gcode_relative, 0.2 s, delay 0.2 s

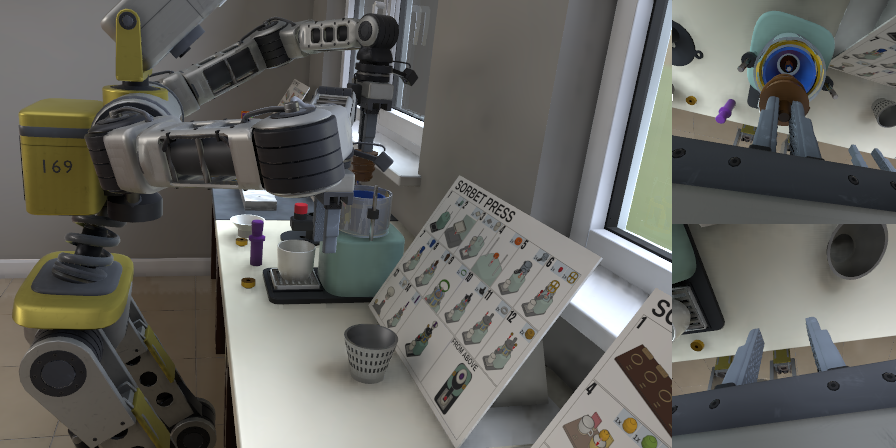R 339 -169 182, 0 0 -100, 9 -100 0, 46. L 457 59 296, -2 0 -100, 6 -100 -1, 13. Base. Camera 142 -1063 497, 22 93 -30, 97 -21 8

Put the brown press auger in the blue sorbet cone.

T2 G91 G1 X0.2 Y-0.2 Z-0.6 A0.0 B0.0 C0.0 S6.6
